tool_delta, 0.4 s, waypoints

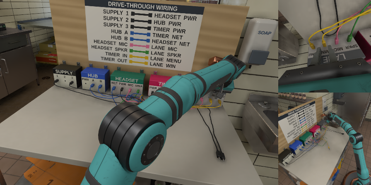R 406 409 804, 8 86 51, -99 0 15, 23. Base. Camera 490, 3 46 89, 100 -6 0

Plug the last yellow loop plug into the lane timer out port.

R518554434483500471500 B500500500
